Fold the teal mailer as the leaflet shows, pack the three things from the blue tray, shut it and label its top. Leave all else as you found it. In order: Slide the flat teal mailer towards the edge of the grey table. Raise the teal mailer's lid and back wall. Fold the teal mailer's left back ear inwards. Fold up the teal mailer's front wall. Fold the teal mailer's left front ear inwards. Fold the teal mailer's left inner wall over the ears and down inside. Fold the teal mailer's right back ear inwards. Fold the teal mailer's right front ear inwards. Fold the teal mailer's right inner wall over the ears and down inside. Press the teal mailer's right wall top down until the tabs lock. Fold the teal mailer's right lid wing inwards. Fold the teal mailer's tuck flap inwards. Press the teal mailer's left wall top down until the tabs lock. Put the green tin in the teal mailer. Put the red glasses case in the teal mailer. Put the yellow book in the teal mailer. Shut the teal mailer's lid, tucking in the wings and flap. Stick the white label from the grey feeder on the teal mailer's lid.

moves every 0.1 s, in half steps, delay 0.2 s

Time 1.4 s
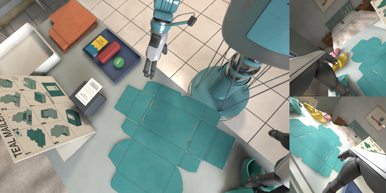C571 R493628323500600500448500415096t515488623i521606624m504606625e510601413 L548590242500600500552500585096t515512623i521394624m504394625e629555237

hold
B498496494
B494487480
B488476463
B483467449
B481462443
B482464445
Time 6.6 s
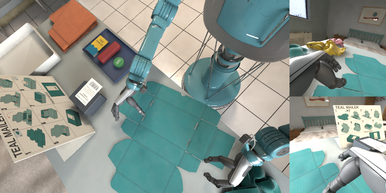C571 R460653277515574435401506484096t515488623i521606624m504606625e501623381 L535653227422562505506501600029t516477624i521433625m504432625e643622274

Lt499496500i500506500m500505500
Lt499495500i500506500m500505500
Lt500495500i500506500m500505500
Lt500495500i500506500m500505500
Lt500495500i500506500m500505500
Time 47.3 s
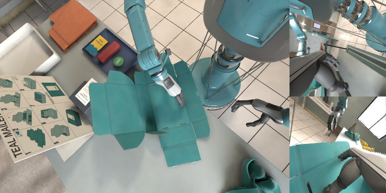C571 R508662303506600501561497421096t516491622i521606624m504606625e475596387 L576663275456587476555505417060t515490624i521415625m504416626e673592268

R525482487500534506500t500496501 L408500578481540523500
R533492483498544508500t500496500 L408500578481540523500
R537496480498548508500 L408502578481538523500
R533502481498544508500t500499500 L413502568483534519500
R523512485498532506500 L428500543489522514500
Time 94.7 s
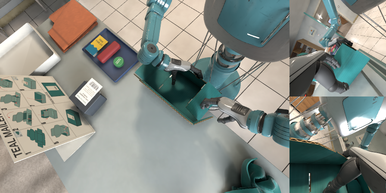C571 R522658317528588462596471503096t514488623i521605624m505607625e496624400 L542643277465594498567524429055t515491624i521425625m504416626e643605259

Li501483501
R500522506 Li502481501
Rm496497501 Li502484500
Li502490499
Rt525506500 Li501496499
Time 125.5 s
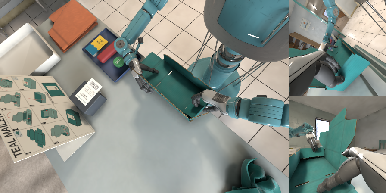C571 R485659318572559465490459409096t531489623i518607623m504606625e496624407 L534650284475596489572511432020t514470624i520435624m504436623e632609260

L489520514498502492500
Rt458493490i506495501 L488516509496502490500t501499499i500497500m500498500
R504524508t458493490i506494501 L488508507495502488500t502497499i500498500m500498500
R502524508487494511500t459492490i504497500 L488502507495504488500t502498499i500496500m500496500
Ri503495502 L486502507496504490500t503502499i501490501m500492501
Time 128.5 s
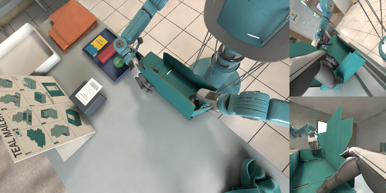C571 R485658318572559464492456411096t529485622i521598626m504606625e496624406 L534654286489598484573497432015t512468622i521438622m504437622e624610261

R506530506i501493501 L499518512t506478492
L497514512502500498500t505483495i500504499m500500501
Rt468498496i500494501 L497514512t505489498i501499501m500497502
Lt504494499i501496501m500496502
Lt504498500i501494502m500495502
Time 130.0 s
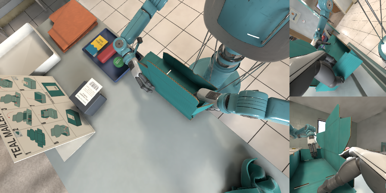C571 R485658319572560465493456410096t528486623i521596626m504606625e495624406 L535657287489598484574497432018t513469623i521437624m504436625e626612262

R502530506492498506500i500496501 L500520500498504500500t504476490i500513495m500507498
R502532508
R502532506492498508500i501496501 L496512502t504479492m500504499
R502530506t465498494
R502530506t465498494i501496500 L496510502t504478491
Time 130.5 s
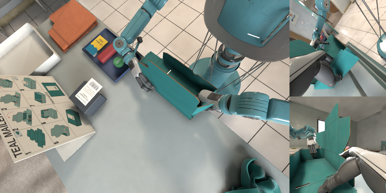C571 R485658319573560466492458410096t527488623i520597626m504606625e495624407 L537659286488598482572496431003t513462621i521444622m504443622e627612262

Rt466497494
Rt466497494i500496501 L496508502
Rt467496494
Ri500495501 L496506502
Rt468496494
hold
Ri500494501 L496506504
Rt467495495i500493502
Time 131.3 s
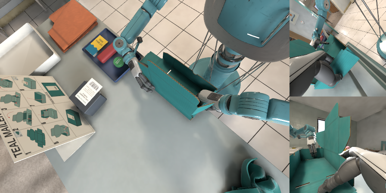C571 R485658319572560466493458409096t528488623i521597626m504606625e495624407 L537659286488598482572496431003t513461621i521443622m504442622e627611261

hold
Rt469495495i501495501
Rt469494494i501496500
R504516506496498504500t470494495i501497500 Lt503479490i499512495
R502502504500502504500t467494494i501498500 L496506502
R500496496500504504500 L498504494500502500500
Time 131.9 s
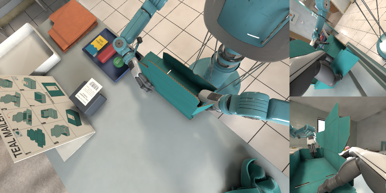C571 R485658319572560466493458410096t529488623i521596627m504606625e495624407 L537659286488598482572496431004t513461621i521443622m504442622e627611261

R503500486498504504500 L499504480500504500500
R505506480498502504500t479498495 L501504470500504500500t502477490i500516493m501508498
R505510478496500504500t482500496i500498500 L504504464500504500500
R507512478496500504500t485501498i500498501 L506504464t502479491i500518492
R507514482t486502498 L506504464498502498500
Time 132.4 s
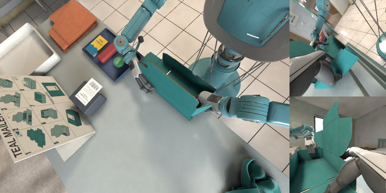C571 R485656317571562466489462408096t513483621i521595626m504606625e495624409 L536659284488598483571497429003t513460621i520441623m504441623e627611261

R507522488494498504500t487503499 L503504474498502498500
R504532496492498504500t488503498
R506538502492496504500t487504499
R508542504i500499500
R512540503t486503500i500501500
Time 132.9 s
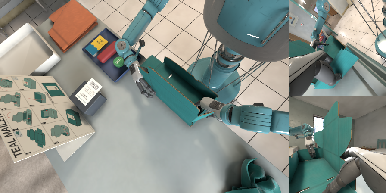C571 R486657312570562465488461409096t517484622i521595627m504606625e496624405 L537658279487598484569497428003t512460621i518441623m504441624e628609259

Rt487503500i500506499
Rt486502500i500510498
Rt481501499i500509497
hold
Rt479497498
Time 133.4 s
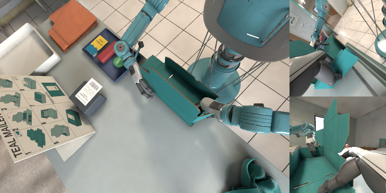C571 R486659312571562467490463408096t528489623i521600626m504606625e495624403 L537659278487598484569497428003t512460622i518442623m504441624e628609259

Rt477495497
hold
Rt476493496 Lt502479490
Rt476492496
hold
Rt476492496
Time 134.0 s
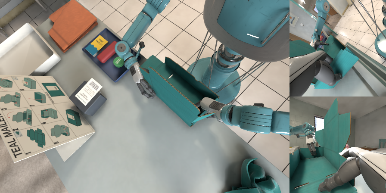C571 R486659312571561466489461408096t529492624i521601626m504606625e496624403 L537659278487598483569497428003t512460622i518442623m504441624e628609259

Rt476492495
Rt476491495
Rt477490494
Rt480489495
Rt481489494 Lt501480492
Rt481488494 Lt500490496i501508497m500504498
Rt482487494 Lt500500499i500499500m500500501
Rt483486494 Lt500501500m500499500
Rt484486493 Lt500501500i499499500m500498500
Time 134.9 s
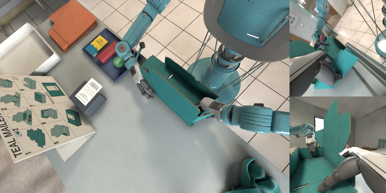C571 R486659312571561465489461409096t530491623i521601626m504606625e496625403 L537659278487598484569497428004t512461622i518442623m504441624e628609259

Lt500502500i500499500m500498499
Rt483485493 Lt500503500i500498500m500497500
Lt502510501i501491501m500493500
Rt482484493 Lt502511502i502488502m500492501
Rt482483492 Lt503509502i503488502m500493501
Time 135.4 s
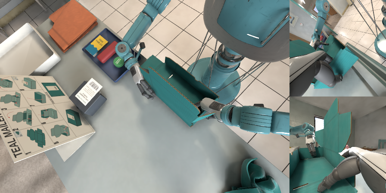C571 R486659312571561465489461409096t530491623i521601626m504606625e496625403 L537659278488598483569497428012t512464622i518437623m504436624e628609259

R506522510t482483492i500505498 Li503493501m500496501
Rt482482491i501506498 Li501500500m500498500
Lt501501501i500505500
Rt482481491i501506498 Li500506500m500501500
Lt500501500i500505500m500502500
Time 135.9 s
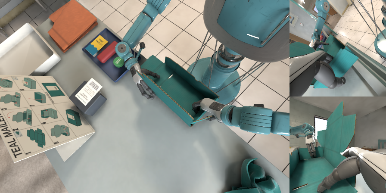C571 R486659311571561465489461409096t531490623i521604625m504606625e496625403 L537659278488598483569496428034t515475624i521425625m504427626e628609259

Rt482481491 L498486500498500498500i500505500m500503500
Rt482482491i500498501 L498462500498500496500m500503500
Rt482482491 L496438502494498492500i500504499
Rt483482491 L494430504489496483500i500504499
Rt478482490 L488438509487496477500
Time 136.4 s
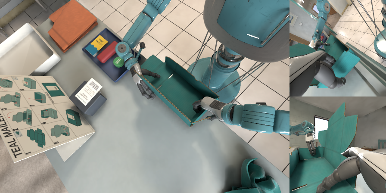C571 R486659311571561465489461409096t531487622i522608624m504606625e496625403 L537654278490598482569494428031t515476624i521430626m504430626e628608258

Rt479483491 L481458517487494477500
Rt480484491 L475482527487494479500
Rt480485492i500499500 L468504535489496481500i500498500
Rt481486493 L473510529493498486500
Li500496501
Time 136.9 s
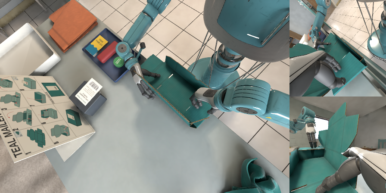C571 R487659311571561465488461409096t532484621i521606624m504606625e496625403 L534642282508595471570474433029t515476624i521434625m504430626e613602256

Rt479487493 L496504504i500496501
R506520510494498506500t478487494 Li500496501
Rt478488494
Rt477488494 L500502500i501496501
R506522508t476489494
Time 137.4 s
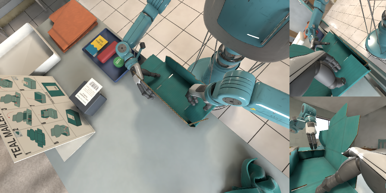C571 R486659312571561465489461409096t532484621i521605624m504606625e496625403 L531643285512594469569469434029t515476624i521432625m504430626e606603258

L500504500
Rt475490495 L496510502500502500500i500497500
Rt475491495 L496518504
Rt475492496i500498500 L498526502
Rt474493496i500497501 L500532498
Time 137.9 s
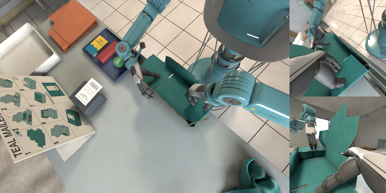C571 R486659312571561465489461409096t532484621i521606624m504606625e496625403 L531644285512594469568470434030t515476624i521430625m504430626e606603258

Rt473494496i500496501 L502538496
Rt474494496i500496501 L502544496t501493499i500503499m500502499
Rt473494496i500495502 L504544492t502485498i500508499m500504499
Rt473495496i500495502 Lt504474495i499513497m500507498
Rt473496496i500493501 Lt503479497i500509498m500503499
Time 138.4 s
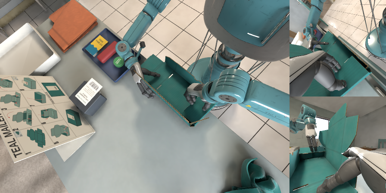C571 R487659312571561465489461408096t530486622i520602625m504606625e496624403 L530646287512594467568468434038t513483624i521429625m504431625e605604260

Rt472496496i501495501 Lt502501501i500495501m500496501
Rt470497496 Lt500515504
Lt500518504
Ri501497500 Lt500517503
Rt470497496i501497500 Lt500517503
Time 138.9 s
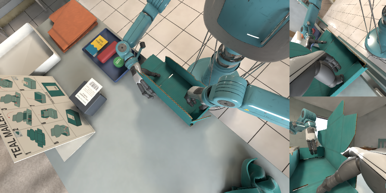C571 R487659312571561465488462408096t530486622i520598626m504606625e496625403 L531651286512594468568469434020t515467622i521432625m504431625e606606260

Ri501497501 Lt500517503
Rt471498497i501495502 Lt500517502
Lt500517502
Ri501497500 Lt499517501
Rt472499497i501498500 L498494496498500498500t499518501
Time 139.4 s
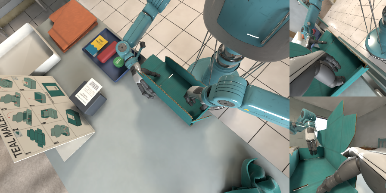C571 R487659312571561465488462408096t530485622i521597627m504606625e496625404 L531651286511594469568470433026t516472624i521431625m504431625e606606260

R504524506490498508500i501499500 L494482502496500496500t499518501
R502522506i501498501 L494472500496498496500t499517501
R504522506488498505500 L500466494496498496500t499515501
R504522506i500498500 L513470483500500502500t499512500
R504522506488500507500 L523480473506502510500t499501500
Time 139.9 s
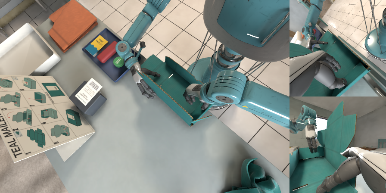C571 R487659312571561465488461408096t531486622i521598626m504606625e496625404 L530647287513594467568467434035t515480625i521431625m504431625e604605260

Rt473498497i501500500 L529492467513504519500t500489499
Ri501499501 L534506465519506525500t501487499i500505499
Rt475497497 L527518469523506527500t501490499i500509499
R504524502492498506500t474497497i500499500 L519524479523506527500i500515499
Ri500500499 L510528490521508523500i500519498
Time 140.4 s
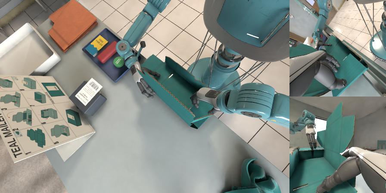C571 R487659313571561463488459409096t531487622i521598626m504606625e497625404 L535644281498597478570486430039t515479625i521418626m504431625e617604256

Rt475496497i500502499 L500536500519508519500t500495500i500520497
Rt478496497 L494544506514506511500t500491500i501519497
Rt477496497i501500500 L490550510506502502500t499486499i501517496
Rt478496497 L490560510500502494500t499482499i501516497
L492570506495502488500t499477498i501514497
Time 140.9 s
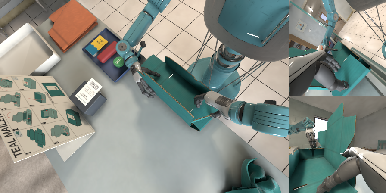C571 R487659313571561464489459409096t530487622i521600626m504606625e497625404 L536644281480598492568508427044t516489625i520429626m504431625e629606257

Rt481495497i501498501 L498580500493500488500t501474497
Rt482494497i501497501 L502588496492500490500t504474497i501508498
R494506494502500500500 L494506494502500500500t507474496i501505499
Lt507473496i501505499
Rt483495497i500498500 Lt506484497i500505499
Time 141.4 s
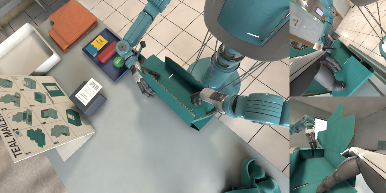C571 R487659313571561464489460409096t531488622i521600626m504606625e497625403 L534644282485598484570499428035t510483625i521435624m504431625e625606258

Ri499506498 Lt501507502i500501500
Ri499508498 Lt499514503i500499500
R498508502494498504500t486497497i500508498 L500504500t498515503i500498501
R500510504492498506500i500504499 L498500502502502500500t499515502i500497501
R500512506490498510500i500501500 L498494504506502500500t499513502i499495501
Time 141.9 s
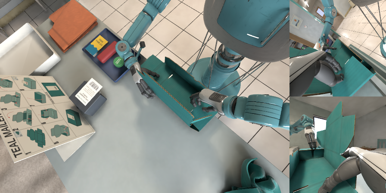C571 R486658312571561464488461409096t526485622i521604624m504606625e496625404 L533644282484598485569501428016t516466623i522438624m504431625e624606258

R500516506487496513500 L496490508508504502500t500510501i499495501
R502518506487496513500 L494488510508504502500
Lt501500500i500498500
R504520504492498506500t482497498i501498500 Lt500496500
Ri501498501 L498500500t500495500
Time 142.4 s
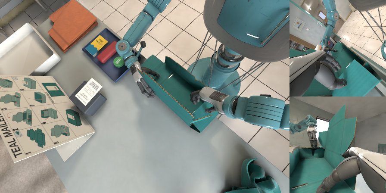C571 R486658312568563462491455411096t530486621i520607624m504606625e497625404 L532642284483598491568505427035t515481625i521431626m504431625e624606257

hold
Ri501500500
hold
Ri501498501 L502500498502500504500t500503500i500496500m500497500
L512490491507502514500t500507500i500492500m500493500
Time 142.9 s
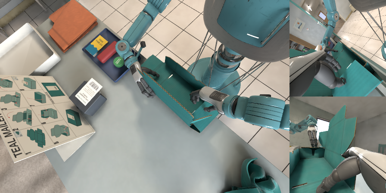C571 R486658312568563462491455411096t531486621i521606624m504606625e497625404 L532642284483598491568505427030t515476625i521431625m504431625e624606257

Ri502499500 L525486479515506523500m500493500
Ri502499500 L542496460521508525500
L552510446523508523500
L548524448521506521500
Rt481498499i501501500 L536532462519506519500
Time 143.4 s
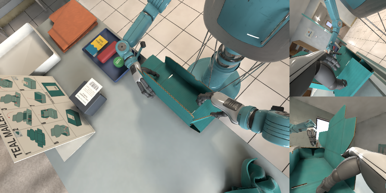C571 R486658312568562462491455411096t531485621i521605625m504606625e497625404 L539640279467595503562524426044t515483625i521423625m504423625e635605258

L517534481517506517500
L502528498511504513500
Ri501501500 L487516513504502504500
L477504523496498496500
R506518504 L471500527489496487500
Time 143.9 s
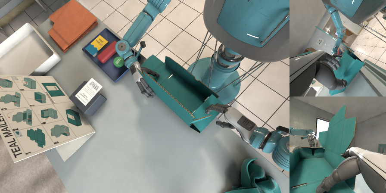C571 R486658312568563462492455411096t532486621i521606624m504606625e497625404 L544646273455587518554544428045t515483625i521423625m504423625e645609262

L471498527487496485500
L473498525488496489500
Rt481496498 L475502523
L477504521
L481506519
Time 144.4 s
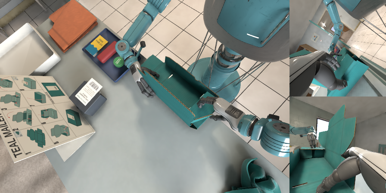C571 R486658312568563462492455411096t531486622i522606624m504606625e497625404 L538646280462592510560532427046t515484625i521423625m504423625e639609261

L485512513494498494500
Rt481496497 L487516511485496485500t501496499
Rt482495497i500499500 L490518508479494479500t501494499
Ri500499500 L492522506477494477500i500501500
L494526502477492475500m500501500e462492492
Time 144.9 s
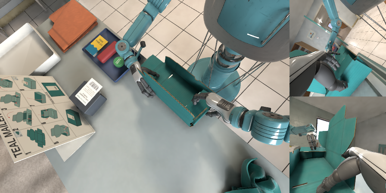C571 R486658312568563462492455411096t531486622i522606624m504606625e497625404 L534648283468595502563523426048t515486624i521422625m504423625e634610261

Rt481494497 L494524502477492477500t501493500i500505500m500503500
Ri500501500 Lt501492500
Lt500491499i500505499m500503499
Rt481494497 Lm500503499
Rt481494497i500499500 L498502500500500500500t500493499i500503500m500502500
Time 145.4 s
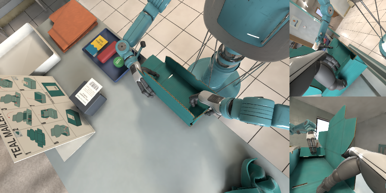C571 R486658312568563462492455411096t531486622i521606624m504606625e497625404 L534652283483597485569500427042t515482624i521424625m504426625e626608259

Lt500496499i500501500m500500501
Lt500498500i500499501
Ri500499500 L502506496504500498500t501488498i500505499m500502499
Ri500498500 L508512490508500496500t501484498i500507499m500504499
Ri500497501 L511518488508500496500t501483497i500509498m500506498
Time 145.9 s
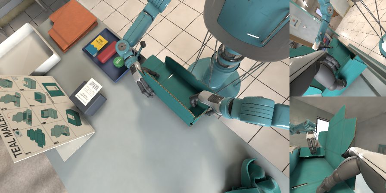C571 R486658312568563462492455411096t531486622i521605624m504606625e497625404 L534652283484597485569500428041t515482624i521425625m504427625e626608259

Ri500495501 L508520492504498496500t502484497i500510498m500507498
Rt482493496i499494502 L506524494i500511498m500508498
Ri499494502 L506528494500498496500
Ri500493502 L506530494t502486497m500506499
Ri500496501 L506530494498498496500
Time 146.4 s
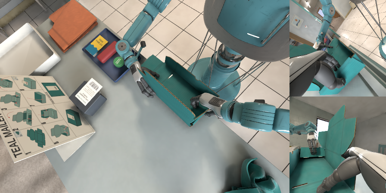C571 R486658312568563462492455411096t530486622i520600625m504606625e497625404 L535653282484598489570503428034t514476624i521427625m504427624e627608259

Ri501497500
Rt482494497
Ri501497501
Ri501495501 L506528494
Rt480495497 L502528498
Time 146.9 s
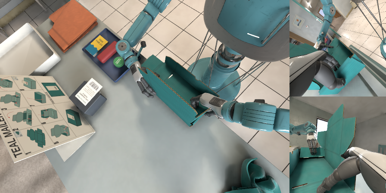C571 R486658312568562461491454411096t530486622i521597626m504606625e497625404 L535653282483598489570504429034t514476624i521427625m504428624e628608259

Rt482495497i500497501 L500526500
Rt483495497i500496501 L498524504
Ri500497501 L496524506
Rt484496497i500498500
Rt483497498i500499500 Lt503481496i500509499m500504500
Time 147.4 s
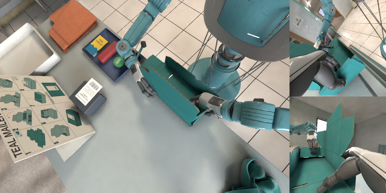C571 R486658312568563461492455411096t530486621i521596627m504606625e497625404 L534654283484598488571503429034t513479624i521429624m504430624e627609259

hold
Rt485496498 Lt503478495i500509498m501504499
Rt483496498
R500520502500500502500t484496498 L498524502t503476494i500511497m500505499
R498520502504504500500t481496499 L496524506
R496522502506506500500t483496499i501498501 Lt504474493i499512497m500505499
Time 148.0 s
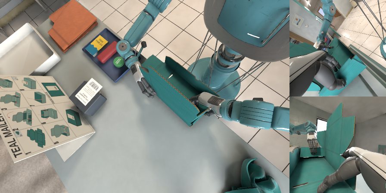C571 R487658312568562461491454411096t530487621i520597626m504606625e498625404 L534654283484598488571503429034t514480624i521431624m504431624e627609260

R496522502508506500500t481496499
R494524502506506498500t482497498i501498500 Lt504471492i500512497m501505499
R494522504504508498500t480497498i500499499
R494522504504510498500t481497498i500501499 Lt504469492i500513497
R492522506502512498500t480498499i500502500 Lt504468491i499514496
